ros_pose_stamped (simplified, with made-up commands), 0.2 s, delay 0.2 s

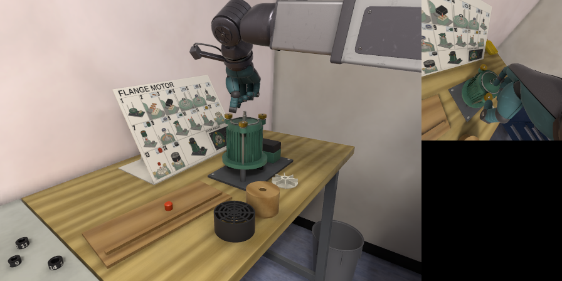R 662 -83 1032, -1 2 -100, 35 -94 -2, 19, tips 17 21 105, 17 74 105, 7 36 87, -9 32 78, -18 32 70. Base. Camera 296 501 1194, 58 -74 -33, -80 -60 -4
pose: {position: {x: 0.6616, y: -0.0831, z: 1.0319}, orientation: {x: -0.984, y: -0.178, z: 0.002, w: 0.011}}
gripper: {position: 0.0192}
thumb: {thumb_x: 0.0167, thumb_y: 0.0211, thumb_z: 0.1049}
index: {index_x: 0.0169, index_y: 0.0744, index_z: 0.1049}
middle: {middle_x: 0.0066, middle_y: 0.0361, middle_z: 0.0866}
ring: {ring_x: -0.0090, ring_y: 0.0315, ring_z: 0.0784}
little: {little_x: -0.0182, little_y: 0.0321, little_z: 0.0700}
base: {forward: 0.0000, left: 0.0000, turn_left: 0.000}

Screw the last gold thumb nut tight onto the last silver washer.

pose: {position: {x: 0.6573, y: -0.0874, z: 1.0324}, orientation: {x: -0.948, y: -0.318, z: 0.001, w: 0.007}}
gripper: {position: 0.0139}
thumb: {thumb_x: 0.0168, thumb_y: 0.0244, thumb_z: 0.1037}
index: {index_x: 0.0169, index_y: 0.0718, index_z: 0.1045}
middle: {middle_x: 0.0056, middle_y: 0.0361, middle_z: 0.0866}
ring: {ring_x: -0.0090, ring_y: 0.0313, ring_z: 0.0772}
little: {little_x: -0.0178, little_y: 0.0323, little_z: 0.0704}
base: {forward: 0.0001, left: -0.0001, turn_left: 0.000}
